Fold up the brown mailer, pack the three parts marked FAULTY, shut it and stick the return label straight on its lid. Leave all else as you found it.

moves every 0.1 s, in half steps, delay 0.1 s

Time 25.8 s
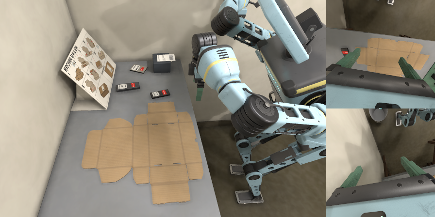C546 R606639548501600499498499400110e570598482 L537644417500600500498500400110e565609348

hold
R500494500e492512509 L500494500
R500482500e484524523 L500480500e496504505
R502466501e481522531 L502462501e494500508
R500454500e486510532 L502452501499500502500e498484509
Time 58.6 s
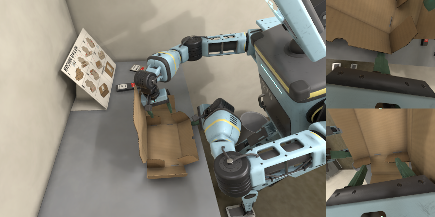C546 R500680413529596503405529490081e534625470 L535692412459584535491458590000e549633317

L450474494
L453482494e497476495
L455488494e497480497
R505522504501500496500 L463494495e497488497
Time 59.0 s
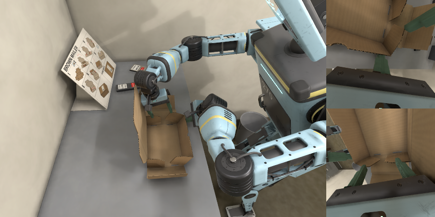C546 R500680413529596503405529490081e534625470 L527687412459584535491458590000e549629316

R505524504501500508500 L470498496
R505528504499500520500 L476498498
R505530504498500527500
R506530505497500529500 L493502499
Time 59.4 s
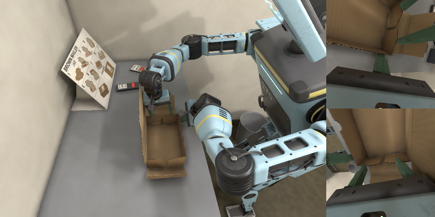C546 R501681413515599502402515490081e535626478 L522685411459584535491458590000e548627315

R505528504498498521500
R505528504498498514500e506504521
R506528502499500507500
R507530504502500501500
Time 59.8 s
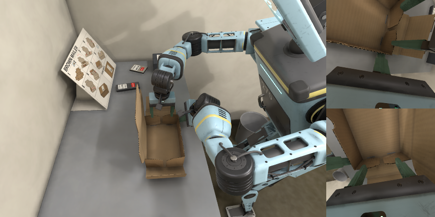C546 R500682413498600499401498490081e536625482 L521686411459584535491458590000e548627315

hold
hold
hold
hold
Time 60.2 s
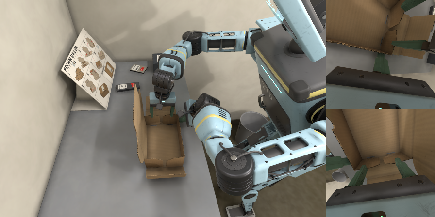C546 R500682413498600499401498490081e536625482 L521686411459584535491458590000e548627315

R507530504 L499498502
hold
L500500500
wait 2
R507530504502500501492 L529490469501502498500
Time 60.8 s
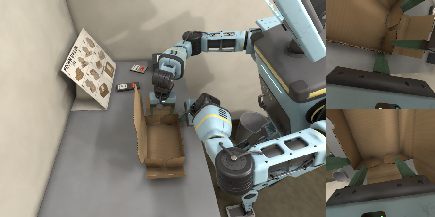C546 R500682413498600499401498490081e536625482 L521685411459584535491458590000e548627315

L553482434503502497500
L543482411503502497500e537482406
L522490399502504494500e549476398
L512494395504504493500e562478392
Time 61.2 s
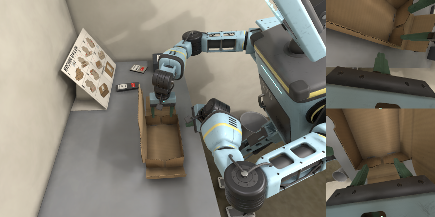C546 R501683413499600500401499490072e536625482 L529682398460584537491457590000e553625302

L511496394504504493500e572480396
L509496393505504494500e582478402
L509494393504504495500e590474408
L511494394504502495500e595480421
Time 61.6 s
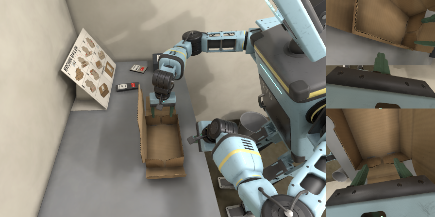C546 R501683413498600500401498490072e536625482 L531681372466584541492454588000e574619274

L511494397507500498500e603486430
L511494397509498502500e611486436
L509492396510498506500
L511492397511496509500
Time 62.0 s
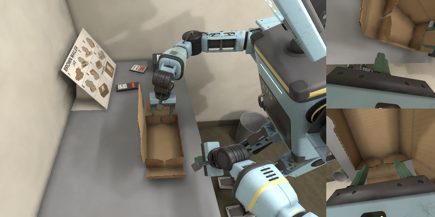C546 R501683413498600500401498490072e536625482 L534679348465582545492449586000e598616259

L504494399511494509500
L473500417509496508500
L435506440506498505500
L406512468
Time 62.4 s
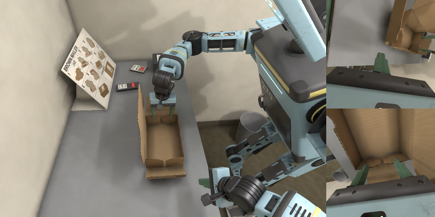C546 R501682413498600500401498490072e536625482 L531678328458576550493442581000e612616256

L396516491500500500524e418502520
L402518501e416502526
L414516503
L439512504
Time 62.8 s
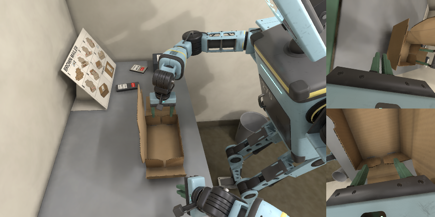C546 R501682413498600500401498490072e536625482 L512681326458575551493441581015e598617259

L466508503
L486504501
hold
hold
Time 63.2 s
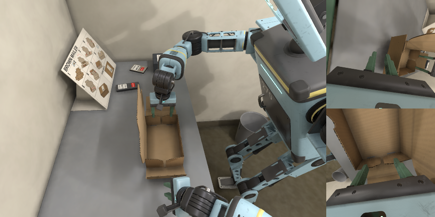C546 R501682413498600500401498490072e536625482 L503683327458575551493441581024e591618263

R506526502502500501495 L479516519508498506534
L462528539515496510500
R503526503 L470520545518498507500
R500526503499500502500 L485504542517500504500
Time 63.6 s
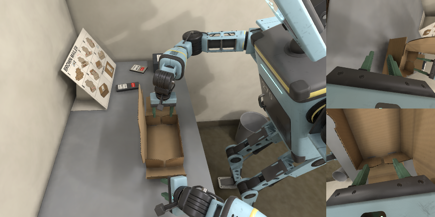C546 R501683413498600500401499490067e536625482 L499686332454569556495435576053e587623265

L495500543516500503500
L497502547513500500500
L497504547511500499500
L495502546508500499500
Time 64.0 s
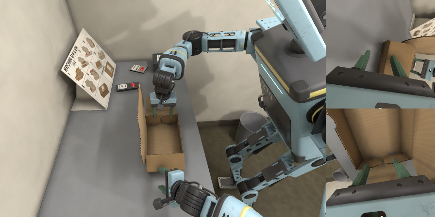C546 R501683413499600499401499490067e536625482 L498685340453562562496428569058e585626267

L497498547500502497500e472486515
L497490547493502496500e460462519
L496486541488502498500e465458517
L497484534486502498497
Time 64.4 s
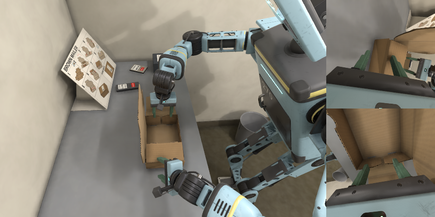C546 R501683413499600499401499490067e536625482 L497682351453561563495426568058e578621271

L496486536480500496500
L496494539471500497500
L495506543463502498500
L495518540459500496497e441470560
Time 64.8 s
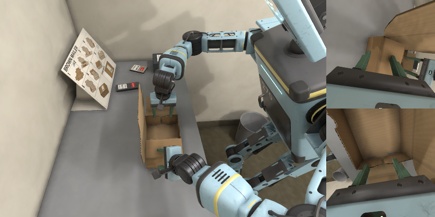C546 R501683413499600499401498490067e536625482 L497679357454570554495437577055e572614275

L495520525461500496500
L497522510469500497493
L499528507471500497500
L499534507470502496489
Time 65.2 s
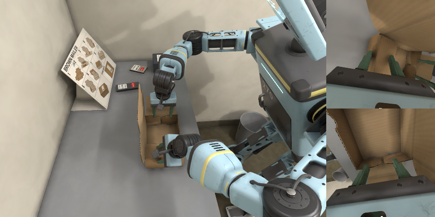C546 R501683413498600500401498490067e536625482 L496682361454584529493464593047e561608287

L500540503470502496500
L500542503471502494490e469498547
L498536499470500496491e470496548
L500524500470500496490e473496548
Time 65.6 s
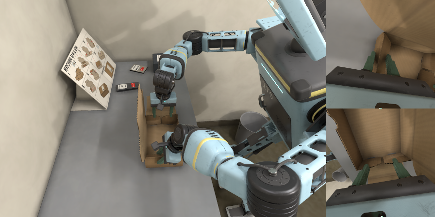C546 R501683413498600500401498490066e536625482 L496688360456589510493485599028e556606295

L500520494480500496500e484496531
L500524494494502498490e496506507
L499530492500500497490
L501536493500500497491
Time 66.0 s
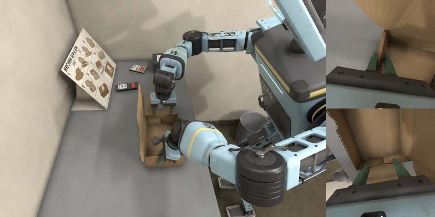C546 R501683413498600499401498490066e536625482 L496690359457590497494500600016e553605300

L501542493
L500546497
L500544497
L501540498
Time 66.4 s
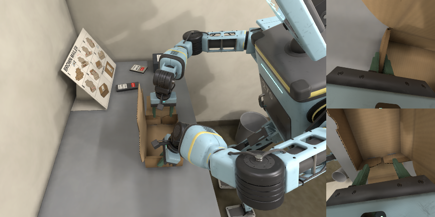C546 R501683413498600499401498490066e536625482 L496693358456590497494500600010e553607300

L501538498
L501542498
hold
L498538499
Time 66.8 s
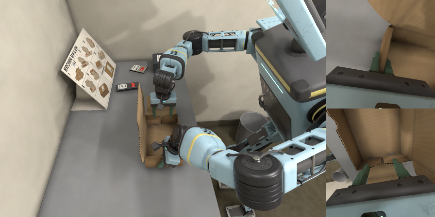C546 R501683413498600499401498490066e536625482 L496696358458591497493500600010e552609301

hold
hold
R502482501 L497520497
R500442503500502500500 L496510499
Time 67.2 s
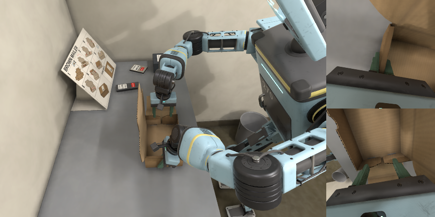C546 R501682413498600500401498490067e536625483 L497697358460591498494500600009e552609301

R498416509496516502500 L497506497
R500426518490532499500
R499456526484546497500
R498484530483554496460
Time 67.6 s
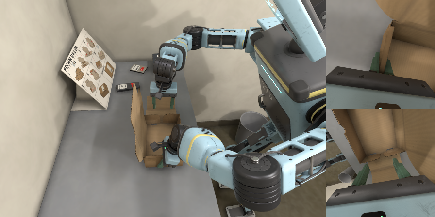C546 R501667416498600495400498507067e537619489 L497696358459591498494500600009e553609301

R497498531483558496460
R496500533481560495460
R496502533481560495474
R496502533483558496500 L497510497
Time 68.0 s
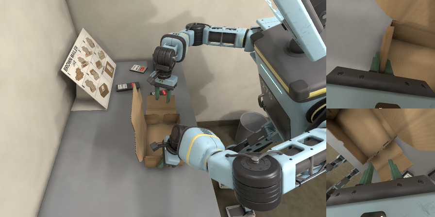C546 R501665423497598482413506550029e542622500 L497696358459591498494500600009e553609301

R497502531483558496500
R496502533481558495500
R494502535481558495500
R494500535481558495500
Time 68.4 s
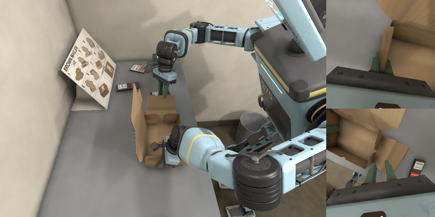C546 R500665430490595472444518581024e549624511 L497696358459591498494500600009e553609301

R493502536481558495500e537502549
R491508542479556498500 Le499502502
R489518553472548500500
R487530562463538503500
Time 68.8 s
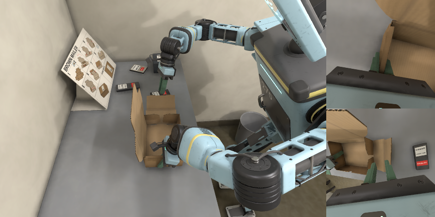C546 R499666438480591465478531593024e555625519 L497696358460591498494500600009e552609301

R485548561461524506500
R486562548464512509500
R491568511478504508500
R498566475492500504500
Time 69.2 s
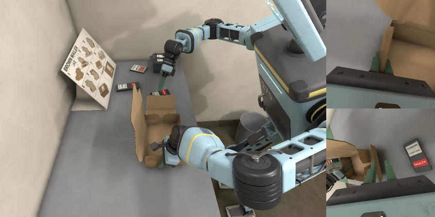C546 R496677451467577445495557582024e572632531 L497696358460591498494500600009e552609301

R500546469
R501526483
R500512494
hold
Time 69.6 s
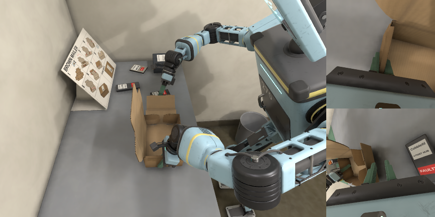C546 R496685445467575443494558581024e571635529 L497696358460591498494500600009e552609301

hold
hold
R490520481492506504534
R484536463484508507500
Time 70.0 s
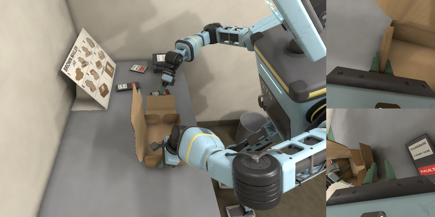C546 R495687444465573442495560580027e570637528 L497696358460591498494500600009e552609301

R489528457481506505500
R496506458482502503500
R503498456484500500500
R505500454486500498500e487510484
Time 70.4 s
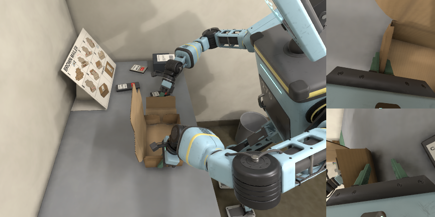C546 R494689435461564433496571570058e569642525 L497696358460592497494500600009e552609301

R504500451488500498500
R506500453494498498500
R505500460
R504500467507498498500
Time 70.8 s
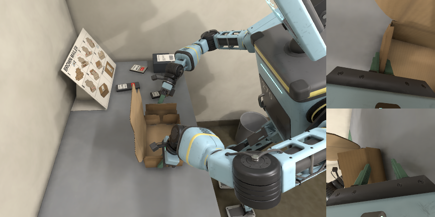C546 R494686427461558428496576564059e567643523 L497696358460592497494500600009e552609301

R503494469510500498500
R503488466510500498500
R503482466510498501500
R503478466512498502497
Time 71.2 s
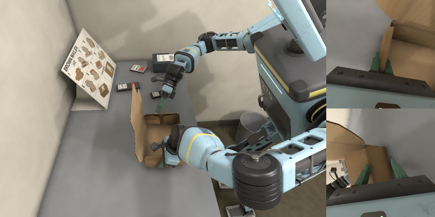C546 R495683420461562432496572569058e562644518 L497696358460592497493500600009e552608301

R505484460520498501500
R503492456528498500500
R502506454538500501500
R502516460543500502497
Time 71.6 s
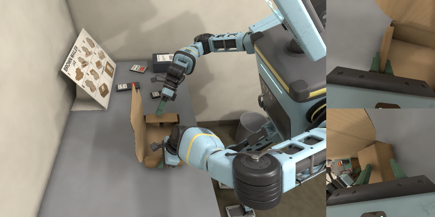C546 R495681411461574446495557582055e553643509 L497696358460592497493500600009e552608301

R501520474539500504500e457486443
R499522492533500501494
R501528496530500499500
R501530496530500502490
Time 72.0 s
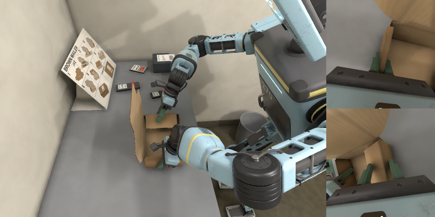C546 R495684409459585467494533594048e546639499 L497696358460592497493500600009e552609301

R502538501531500500500
R500550506533500499490
R499558510539500497484
R501564514542500496475
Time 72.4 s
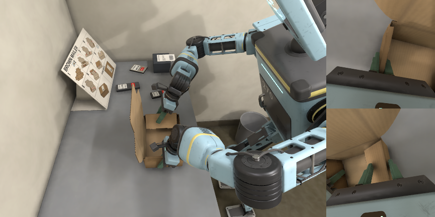C546 R495684409456588484493514599043e542637491 L497696358460592497493500600009e552609301

R500570518534500494500
R493504499498500499500 L494504500500500500500
R494504500498500499510
R494506498
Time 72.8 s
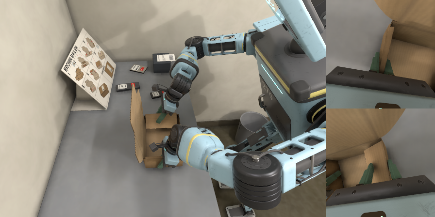C546 R495683409455588486493512599039e541636490 L496696358462592497493500600009e552609301

R501508498508500499503
L498504499
hold
hold
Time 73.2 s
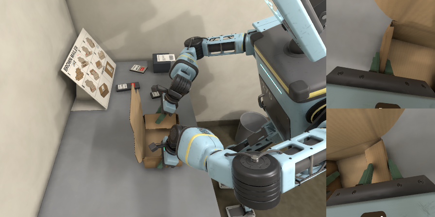C546 R495684409455588489493509599043e541636489 L496696358461592497493500600009e552609301

hold
hold
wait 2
R496498499482498493505
R492496501463498488510
